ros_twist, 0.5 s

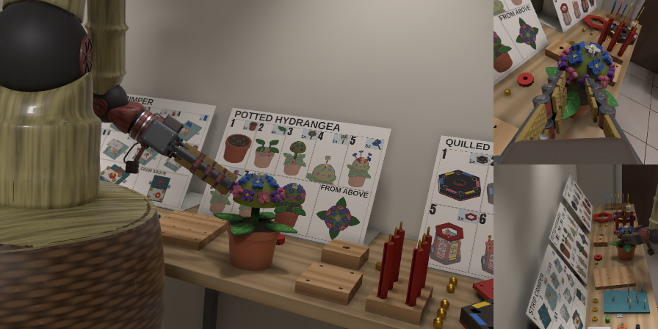R 459 127 159, 60 -63 -49, -62 -76 22, 29. Base. Camera -255 -707 412, 67 72 -19, 74 -66 8

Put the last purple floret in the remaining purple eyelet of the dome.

twist: {linear: {x: -0.014, y: 0.016, z: 0.011}, angular: {x: 0.00, y: 0.00, z: 0.00}}
gripper: {position: 0.029}
cmd_vel: {linear: {x: 0.000, y: 0.000}, angular: {z: 0.000}}
